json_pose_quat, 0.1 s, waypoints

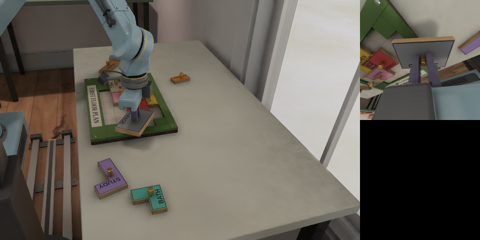R 29 -414 85, -1 0 -100, -92 40 1, 12. Base. Camera -656 -313 537, 78 -26 -57, -29 -96 4
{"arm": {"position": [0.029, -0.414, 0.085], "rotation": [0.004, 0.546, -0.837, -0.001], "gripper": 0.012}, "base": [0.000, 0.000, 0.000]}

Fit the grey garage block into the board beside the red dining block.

{"arm": {"position": [0.102, -0.382, 0.082], "rotation": [0.002, 0.668, -0.744, -0.002], "gripper": 0.001}}
